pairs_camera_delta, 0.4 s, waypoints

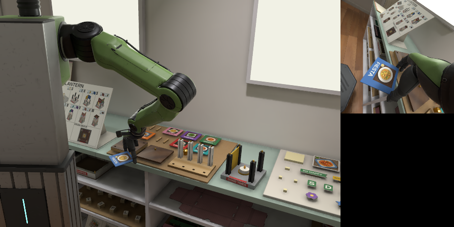R -163 170 1294, 2 91 40, -40 -36 84, 81, tips 15 -2 125, 24 95 125, 6 93 126, -10 42 59. Base. Camera 685, 1 -94 -35

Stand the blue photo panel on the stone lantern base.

position x=+0 y=+0 z=+0 grip=-15 thumb thumb_x=+1 thumb_y=+6 thumb_z=+1 index index_x=-1 index_y=-5 index_z=+1 middle middle_x=+0 middle_y=+1 middle_z=+0 ring ring_x=+0 ring_y=+0 ring_z=+0 | base forward=+0 left=+0 turn_left=-8.6
